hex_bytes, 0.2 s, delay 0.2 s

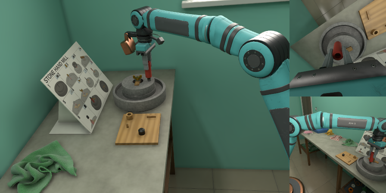R -44 561 1220, 0 100 0, -41 0 -91, 27. Camera 736, -5 51 86, 99 10 0

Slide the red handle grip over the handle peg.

80A7FF80E800800800FFF
